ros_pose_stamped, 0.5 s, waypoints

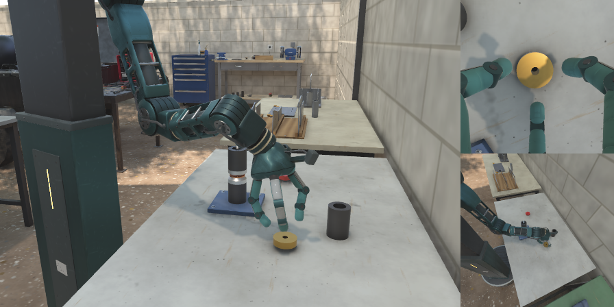R 41 -505 61, -8 -29 -95, -88 47 -7, 61, tips 0 -39 153, 33 19 153, -34 20 153. Base. Camera -617 -855 419, 77 57 -28, 59 -81 -1
pose: {position: {x: 0.0409, y: -0.5054, z: 0.0609}, orientation: {x: 0.503, y: -0.851, z: 0.105, w: 0.112}}
gripper: {position: 0.0612}
thumb: {thumb_x: 0.0000, thumb_y: -0.0390, thumb_z: 0.1527}
index: {index_x: 0.0335, index_y: 0.0193, index_z: 0.1527}
middle: {middle_x: -0.0338, middle_y: 0.0195, middle_z: 0.1526}
base: {forward: 0.0000, left: 0.0000, turn_left: 0.000}

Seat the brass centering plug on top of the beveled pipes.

pose: {position: {x: 0.0394, y: -0.5129, z: 0.0219}, orientation: {x: 0.502, y: -0.860, z: 0.070, w: 0.050}}
gripper: {position: 0.0614}
thumb: {thumb_x: 0.0000, thumb_y: -0.0394, thumb_z: 0.1526}
index: {index_x: 0.0336, index_y: 0.0195, index_z: 0.1521}
middle: {middle_x: -0.0338, middle_y: 0.0193, middle_z: 0.1526}
base: {forward: -0.0002, left: 0.0000, turn_left: 0.000}
